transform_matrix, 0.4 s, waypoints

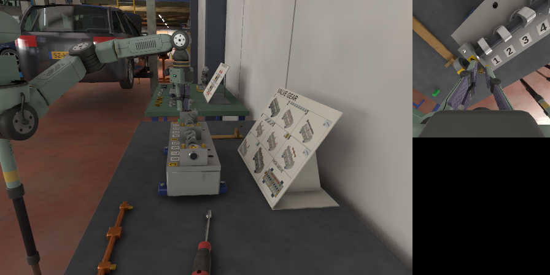R 720 271 180, 0 0 -100, -62 -79 0, 16. Base. Camera 729 -797 418, 8 94 -33, 100 -8 2
matrix: 0.787 -0.617 0.000 0.720 -0.617 -0.787 0.004 0.271 -0.002 -0.003 -1.000 0.180; gripper: 0.016
base: 0.000 0.000 0.000

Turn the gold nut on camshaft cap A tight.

matrix: 0.813 -0.582 0.001 0.720 -0.582 -0.813 0.003 0.271 -0.001 -0.003 -1.000 0.181; gripper: 0.000
